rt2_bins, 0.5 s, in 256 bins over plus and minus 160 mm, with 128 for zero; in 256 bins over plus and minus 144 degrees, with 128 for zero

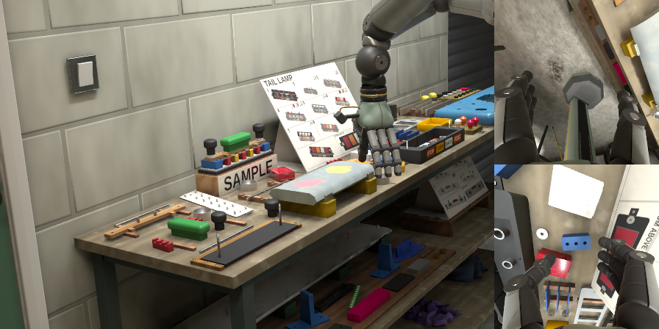R 507 -351 74, 1 1 -100, 99 -15 1, 67, tips 0 -43 145, 23 42 146, 0 42 146, -23 42 146. L 409 397 162, 0 0 -100, 50 -86 0, 126, tips 0 76 145, 23 -74 147, 0 -74 147, -23 -74 147. Base. Camera 201 2012 585, 30 -92 -25, -96 -29 -6

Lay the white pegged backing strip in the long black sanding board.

0 129 132 96 127 128 128 129 128 131 128 128 125 128 128 125 128 128 125 128 128 128 128 128 128 128 0 128 128 128 128 128 128 128 128 128 128 128 128 128 128 128
